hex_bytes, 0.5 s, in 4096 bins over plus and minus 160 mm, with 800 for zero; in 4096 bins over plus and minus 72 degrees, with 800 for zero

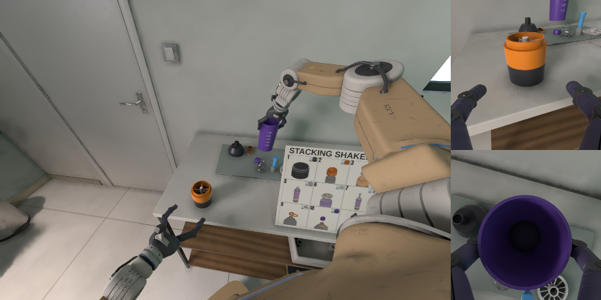R 223 390 660, -4 90 43, 100 0 9, 84, tips 0 -52 146, 0 49 146. L -138 528 276, 40 24 88, 91 0 -42, 104, tips 0 61 146, 0 -60 147. Base. Head -33 39. Camera 576, 0 63 78, 100 0 0

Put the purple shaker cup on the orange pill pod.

7A17336F182F7EF7A273E8008008008008008008947F67CD8008008002C2800800800800800800800800800800800
